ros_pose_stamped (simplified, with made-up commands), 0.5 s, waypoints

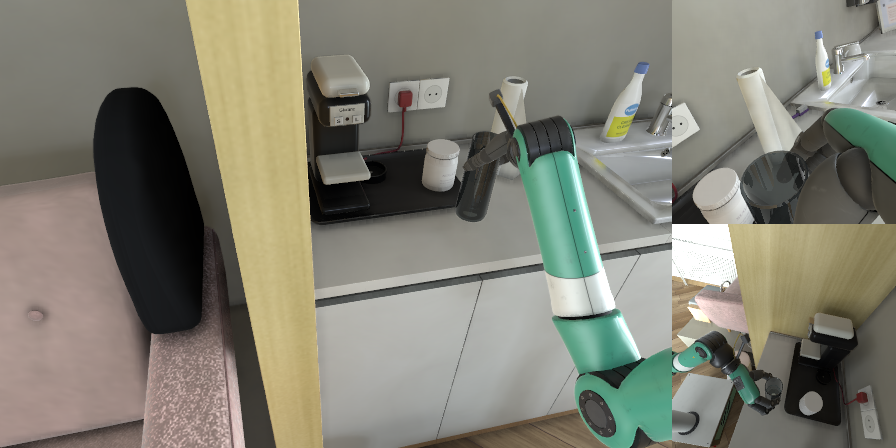R 28 -634 179, 23 -66 -72, -95 -32 0, 55, tips 21 18 153, 30 93 154, 5 94 154. Camera 534 54 656, -20 -75 -63, -96 27 -1
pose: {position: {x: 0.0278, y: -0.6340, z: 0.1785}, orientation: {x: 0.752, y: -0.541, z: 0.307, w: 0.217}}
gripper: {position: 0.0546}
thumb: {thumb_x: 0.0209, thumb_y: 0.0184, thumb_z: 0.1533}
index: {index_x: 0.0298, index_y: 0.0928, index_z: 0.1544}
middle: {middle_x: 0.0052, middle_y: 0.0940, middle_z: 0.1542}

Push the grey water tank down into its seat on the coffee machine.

pose: {position: {x: 0.0824, y: -0.7109, z: 0.1999}, orientation: {x: 0.822, y: -0.431, z: 0.331, w: 0.170}}
gripper: {position: 0.0402}
thumb: {thumb_x: 0.0247, thumb_y: 0.0580, thumb_z: 0.1432}
index: {index_x: 0.0294, index_y: 0.0660, index_z: 0.1476}
middle: {middle_x: 0.0059, middle_y: 0.0791, middle_z: 0.1504}
